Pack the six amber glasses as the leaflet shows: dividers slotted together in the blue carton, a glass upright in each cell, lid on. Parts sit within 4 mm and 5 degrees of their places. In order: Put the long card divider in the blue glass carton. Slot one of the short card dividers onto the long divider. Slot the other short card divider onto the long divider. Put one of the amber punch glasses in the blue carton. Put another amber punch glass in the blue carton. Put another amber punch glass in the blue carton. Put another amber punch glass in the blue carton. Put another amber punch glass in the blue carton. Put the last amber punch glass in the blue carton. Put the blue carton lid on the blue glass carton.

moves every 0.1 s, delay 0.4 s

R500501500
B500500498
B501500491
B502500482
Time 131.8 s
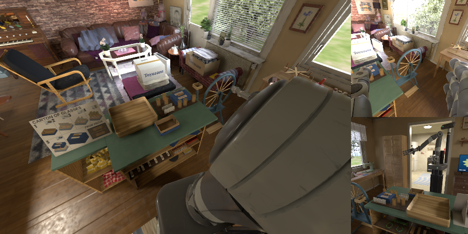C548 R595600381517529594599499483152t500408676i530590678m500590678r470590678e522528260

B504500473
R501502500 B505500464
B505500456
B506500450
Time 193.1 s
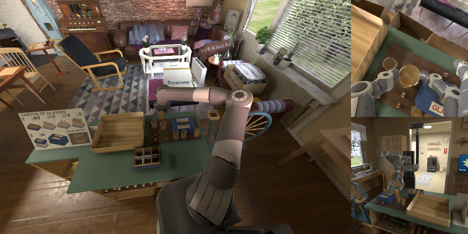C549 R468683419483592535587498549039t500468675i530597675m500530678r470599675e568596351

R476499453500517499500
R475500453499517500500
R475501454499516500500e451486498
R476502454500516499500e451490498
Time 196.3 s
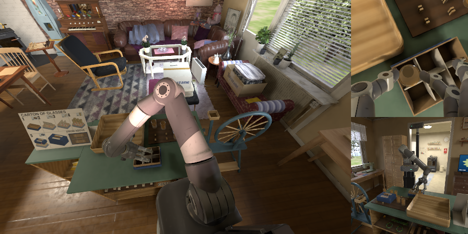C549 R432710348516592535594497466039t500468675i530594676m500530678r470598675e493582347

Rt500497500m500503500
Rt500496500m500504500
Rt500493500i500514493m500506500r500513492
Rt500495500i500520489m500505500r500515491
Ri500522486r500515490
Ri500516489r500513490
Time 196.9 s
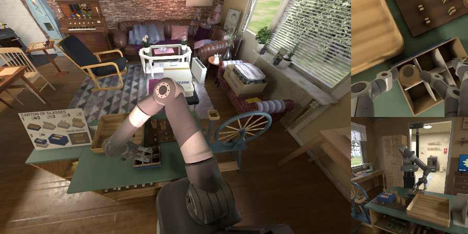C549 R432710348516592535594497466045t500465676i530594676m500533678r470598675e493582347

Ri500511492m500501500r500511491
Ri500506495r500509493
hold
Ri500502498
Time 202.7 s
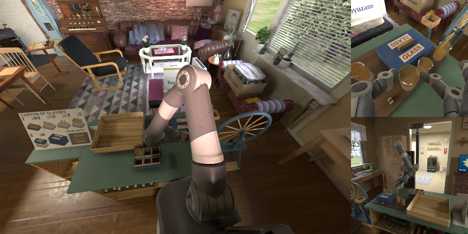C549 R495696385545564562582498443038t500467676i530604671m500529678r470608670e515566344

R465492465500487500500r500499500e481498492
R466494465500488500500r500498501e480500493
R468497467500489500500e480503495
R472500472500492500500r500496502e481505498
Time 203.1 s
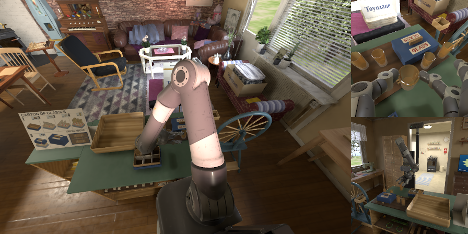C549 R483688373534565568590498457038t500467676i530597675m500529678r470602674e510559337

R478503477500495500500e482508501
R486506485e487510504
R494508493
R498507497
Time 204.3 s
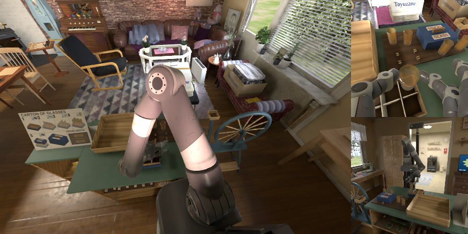C549 R461688352517564575598498480038t500467676i530595676m500529678r470597676e492560331

R500525498e490527517
R500526498e490527515
R500525498e491526513
R500524498e493525512
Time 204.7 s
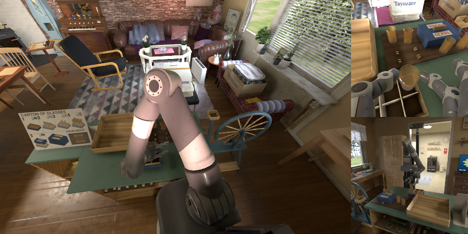C549 R462693352517564575598499479038t500467676i530595676m500529678r470597676e490563332

R500520498e495521510
R500514499e498515507
R500509498e501511507
R500507498
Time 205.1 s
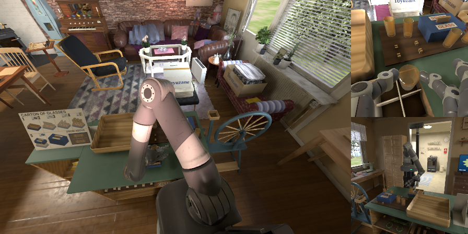C549 R462706352517564575598499479038t500467676i530595676m500529678r470597676e482577338

R500505499
hold
Rt500505499m500492498
R500500498t500499500m500499500
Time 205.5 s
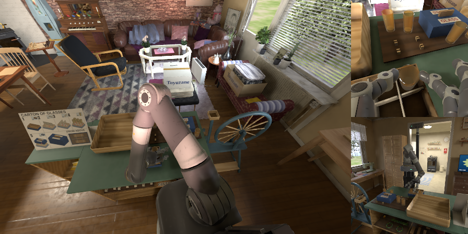C549 R462710352517564575598499479038t500467676i530595676m500529678r470597676e480581339

Rt500498500m500501500
Rt500497500m500503500
Rt500497500m500504500
Rt500494500i500509496m500508500r500508496
Rt500495500i500517491r500516490
Ri500517490r500516490
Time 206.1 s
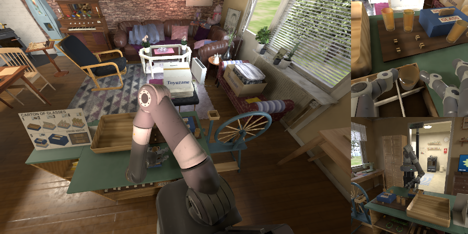C549 R462711352517564575598499479042t500465676i530595676m500530678r470597676e480582339

R500500499i500515490r500515490
R500494499i500514490r500513490
R500488500t500497500i500511491m500503500r500509493
R500481505501498500500i500507494r500504496
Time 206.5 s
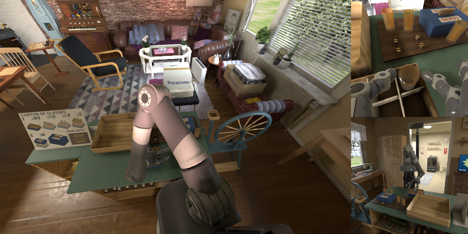C549 R462711352517564575598499480055t500460676i530609669m500538678r470610668e480582339

R501477512501496500500r500505496e528481504
R502480522500492500500e540483511
R504485531500487500500t500499500e547487514
R504490534501483500500r500501499e551491515
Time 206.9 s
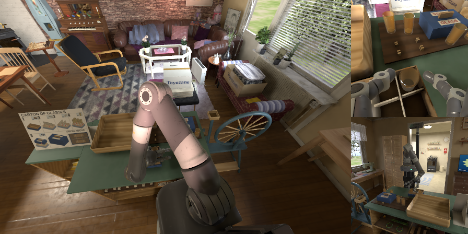C549 R461707352516564575598499480058t500458676i530622659m500540678r470621660e481578338

R503494534501482500500e552495514
R503496532501481501500
R504498531501481501500
R504499530500481500500
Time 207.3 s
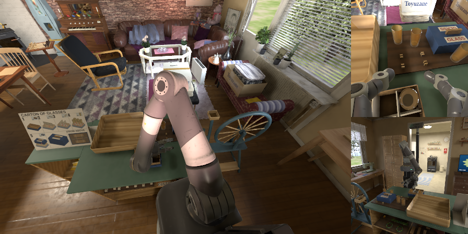C549 R462698364504563577600498495061t500457676i530624657m500541678r470625657e495570340

R502500529500481500500
R501500528501481501500
R501501528500481501500
R499501528500481501500
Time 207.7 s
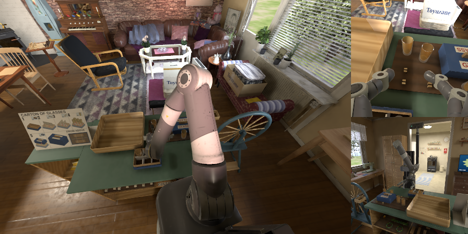C549 R462696379483563576597498523061t500457676i530624657m500541678r470625657e516566344

R497501527500481501500
R496502526500481501500
R494502527500481501500
R492503528500481501500
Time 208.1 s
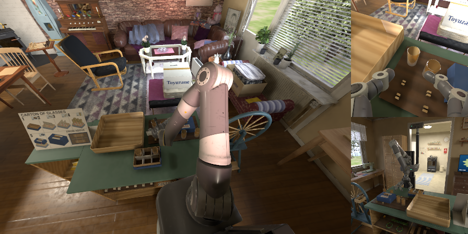C549 R461696394460562567585498553061t500457676i530624657m500541678r470625657e536565344

R491504529500482501500
R490506528500487500500
R491508524500493500500
R492510513
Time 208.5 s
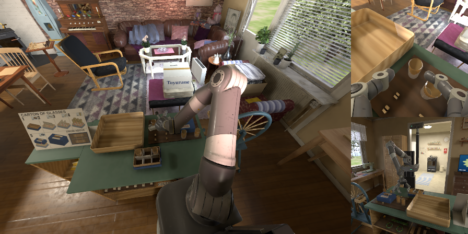C549 R458696404444561555569498572061t500457676i530624657m500541678r470625657e546568345

R497510504
R499507499
hold
hold
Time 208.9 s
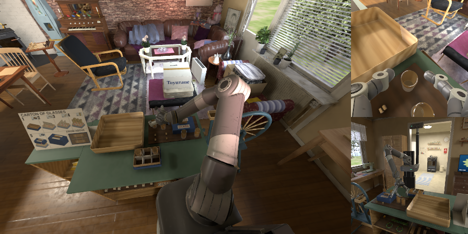C549 R454699415435561545556498583061t500457676i530624657m500541678r470625657e556580349

R500500499
R500501499
R500505499
R499511499
R499514499
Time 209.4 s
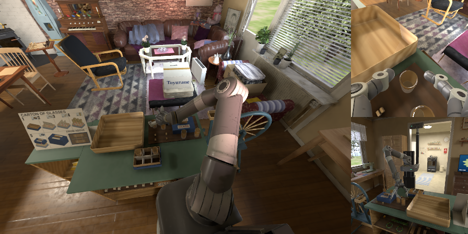C549 R454701416435561545556498583061t500457676i530624657m500541678r470625657e556583351

R499514498t500503500m500497500
R500511498m500496500
R500509498m500498500
R500505499t500503499m500496499
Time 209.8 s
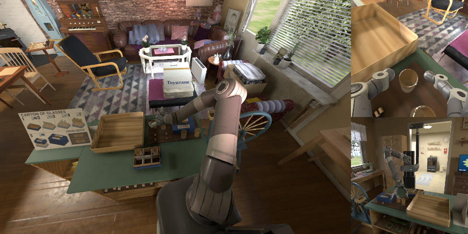C549 R453705416435561545556498583061t500457676i530624657m500541678r470625657e555585352

Rt500507499i500495504m500490498r500496504
Rt500502500i500500499m500497500r500499500
Rt500505500i500497502m500494500r500497502
Ri500503497m500497501r500503498
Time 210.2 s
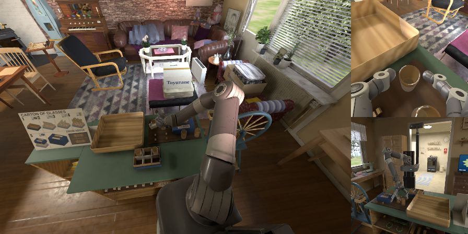C549 R453709416435561545556498583056t500459676i530624657m500538678r470625657e555590354

Rt500504501i500503498
Rt500504501m500496501
Rt500500501m500499500
Rt500503499i500497502m500493498r500498502
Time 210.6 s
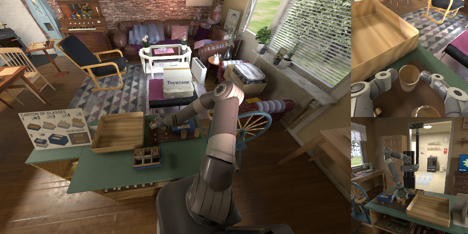C549 R453709416435561546556498582045t500464675i530622659m500532677r470622659e555590354

Rt500507497i500493506m500488496r500493506
Rt500509497i500493506m500485496r500493506
R500498499i500492506m500486496r500492506
R500492499t500509498i500492506m500485496r500492506
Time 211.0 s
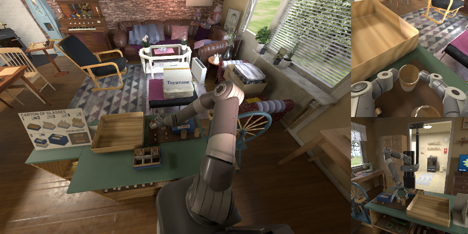C549 R453709416435561546557498582042t500466676i530625657m500531678r470625657e555590354

R500485497501499500500i500492506r500492506
R499477494i500492505r500492505
R499473489500497500500i500492505r500492505
R498473482500494500500i500492505r500492505
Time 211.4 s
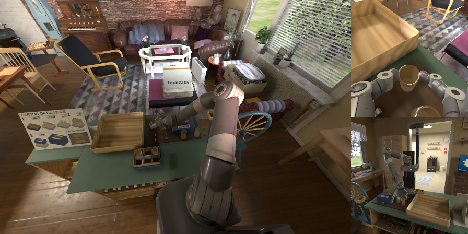C549 R453709416435561545557498582039t500467675i530616664m500529678r470616664e555590354

R498476474500492500500i500492505r500492505
R498480466500489500500i500492504r500493504
R497483459500487501500
R496487454500487501500i500496502
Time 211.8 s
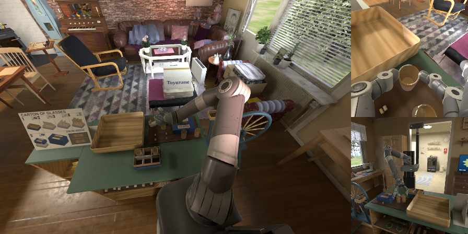C549 R453698413434561544554498584039t500467675i530606670m500529678r470606670e557582350

R496490452500486500500i500497501r500498501
R495492450499485500500
R495494450499485501500
R496495450500485501500
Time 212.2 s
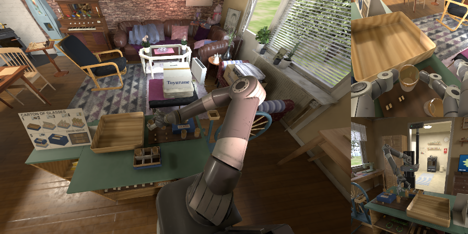C549 R452689397428561532539498592039t500467675i530597675m500529678r470599675e567578344

R495496451500486501500
R495498452499488501500
R496500458499490500500
R496502467
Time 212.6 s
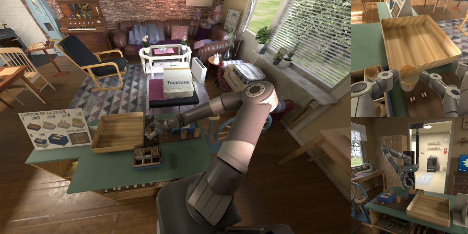C549 R451686375423561516518498598039t500467675i530595676m500529678r470598675e578581339

R497506477500497500500
R498509487
R499508495
R500504498499500500500
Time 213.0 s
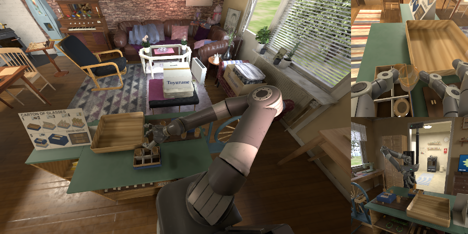C549 R449685356421561503502498600039t500467675i530595676m500529678r470598676e583584336

hold
hold
hold
R499506499
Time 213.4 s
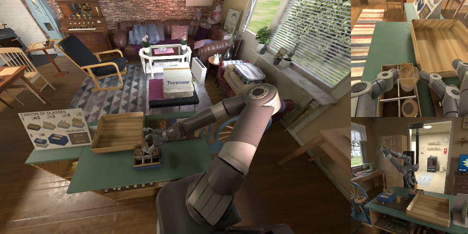C549 R449688351421561502501498600039t500467675i530595676m500529678r470598676e581583338

R500512499
R500519499
R500523499501501501500
R500525499
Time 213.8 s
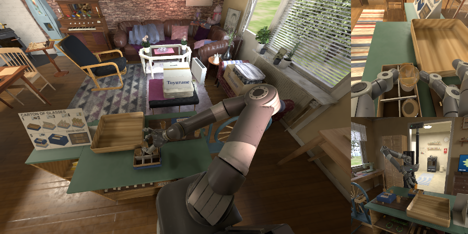C549 R449688352421561502501498600039t500467675i530595676m500529678r470598676e581583338

R500525499500500500500e492521514
R500525499e490520514
R499523498e493521512
R499518498e495518509
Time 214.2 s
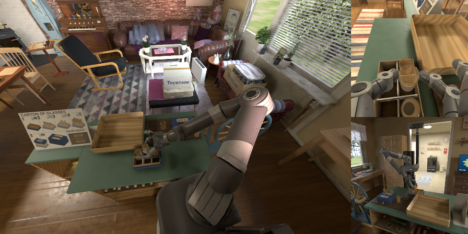C549 R449697352420560502501498600039t500467675i530595676m500529678r470598676e579588342

R500512499e497514506
R500507498
R500506498
hold
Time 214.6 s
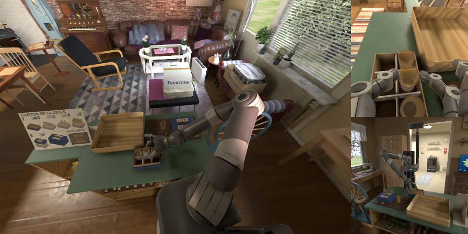C549 R449708352420560502501498600039t500467675i530595676m500529678r470598676e576596347

Rt500507498m500489497r500499500
Rt500502499m500496499
Rt500499500m500501500r500501500
R499500498t500498500m500502500r500501500
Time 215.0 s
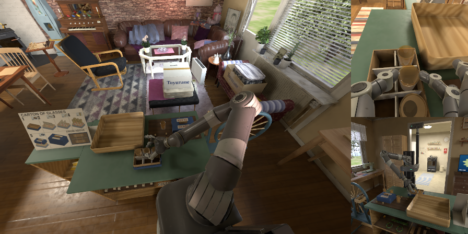C549 R449711352420560502501498600039t500467675i530595676m500529678r470598676e575599348

Rt500497500m500503500
Rt500496500m500504500
Rt500494500i500514493m500507500r500513492
Rt500496500i500517491r500520487
Ri500517490r500520487
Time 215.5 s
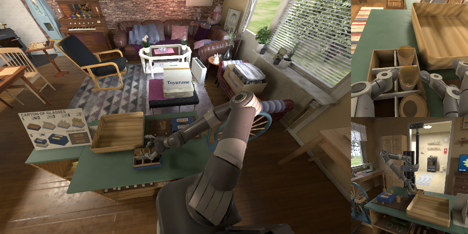C549 R449710352420560502501498600042t500465676i530595676m500531678r470598675e575598348

Ri500516489r500514489
R499501498i500513490r500508493
Ri500509493r500505496
Ri500505496
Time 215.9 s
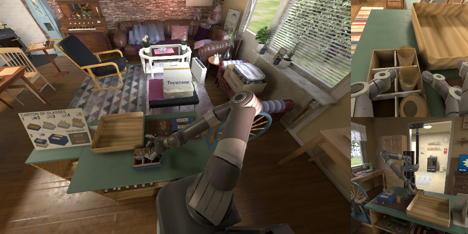C549 R449710352420560502501498600053t500460675i530606671m500537678r470608669e575598348

Rr500501499
hold
R499497498
R499491499r500501499
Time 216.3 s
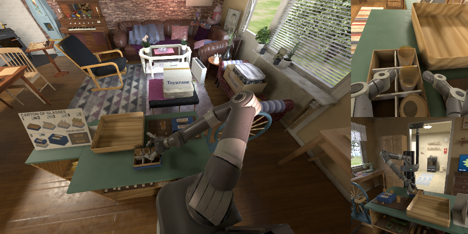C549 R449710352420560502501498600055t500460675i530622659m500538678r470623658e575598348

R500484503500501500500t500497500m500503500
R502478510500504500500
R504479516500508500500m500503500
R506485520500513500500
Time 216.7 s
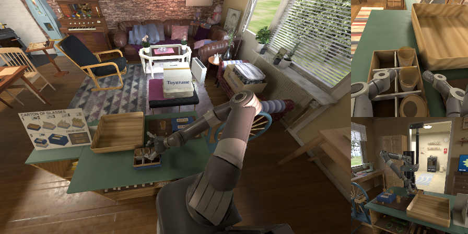C549 R449709352420560502501498600055t500460675i530624658m500538678r470624657e575598348

R505490520500517500500
R505494518500518500500
R506496517501518499500
R507497517501518499500
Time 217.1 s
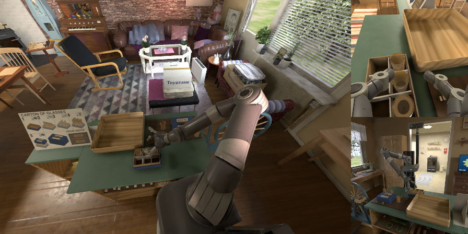C549 R450700358421561509510498599060t500457675i530624658m500541678r470624657e575589345

R506498518501518500500
R505498517500518500500
R506499516500518499500
R506499515501518499500
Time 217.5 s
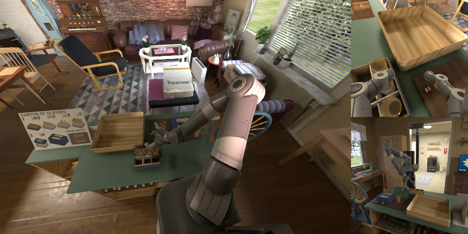C549 R454697369428561532540498592061t500457675i530624658m500541678r470624657e562574343

R506500514500518499500e473496506
R507500513500519499500
R506500512501519499500
R506501510500518499500
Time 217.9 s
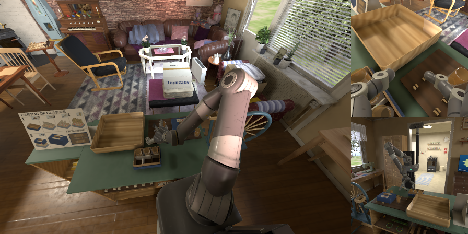C549 R456696376438562548561499580061t500457675i530624658m500541678r470624657e556571344

R506501510500518499500
R506501510500518499500
R505501509500518500500
R505501510500519500500
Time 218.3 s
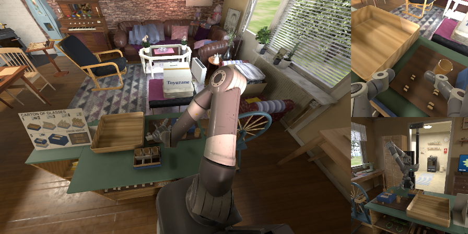C549 R460696383454562563580499560061t500457675i530624658m500541678r470624657e546569345

R505501510500519499500
R505501509500518499500
R504501508500518499500
R504501509500518499500e478509505
